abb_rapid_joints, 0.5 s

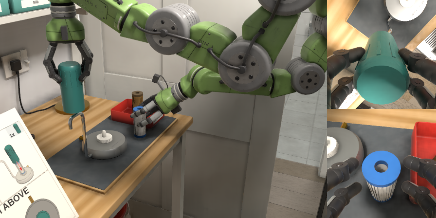R joints -26 -35 44 85 -5 -50 126, 529 -39 90, 79 15 -59, 19 -98 0, 54, tips 18 -35 147, 18 35 146, -18 35 147, -18 -35 147. L joints 2 21 75 21 110 159 146, 593 212 297, 0 0 -100, -79 -61 0, 38, tips 18 27 146, 18 -27 146, -18 -28 146, -18 28 146. Torso joints 843. Base. Camera 0 884 592, 40 -82 -41, -90 -44 1
T_ROB_R: MoveAbsJ [-26.0,-34.5,44.0,84.9,-5.3,-49.9,125.8], vmax, fine, tool0;
T_ROB_R: g_MoveTo 53.7;
T_ROB_R: Set_thumb [18.1,-34.9,146.7];
T_ROB_R: Set_index [18.4,34.8,146.4];
T_ROB_R: Set_middle [-18.4,34.7,146.6];
T_ROB_R: Set_ring [-18.4,-34.8,146.6];
T_ROB_L: MoveAbsJ [1.6,20.5,75.0,21.4,109.9,159.4,145.9], vmax, fine, tool0;
T_ROB_L: g_MoveTo 37.7;
T_ROB_L: Set_thumb [18.5,26.8,145.6];
T_ROB_L: Set_index [18.4,-26.9,145.8];
T_ROB_L: Set_middle [-18.4,-27.7,145.8];
T_ROB_L: Set_ring [-18.4,27.6,145.8];
Set_torso [843.2];
Set_base [0.0,0.0,0.0];

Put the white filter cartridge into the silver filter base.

T_ROB_R: g_MoveTo 35.9;
T_ROB_R: Set_thumb [18.1,-25.3,146.7];
T_ROB_R: Set_index [18.4,25.5,146.5];
T_ROB_R: Set_middle [-18.4,25.4,146.7];
T_ROB_R: Set_ring [-18.4,-25.5,146.7];
T_ROB_L: MoveAbsJ [1.6,20.5,75.0,21.3,109.9,159.5,145.9], vmax, fine, tool0;
T_ROB_L: g_MoveTo 23.0;
T_ROB_L: Set_thumb [17.4,-3.3,133.5];
T_ROB_L: Set_index [21.4,16.1,123.8];
T_ROB_L: Set_middle [-15.4,16.3,123.8];
T_ROB_L: Set_ring [-15.4,-15.4,123.8];
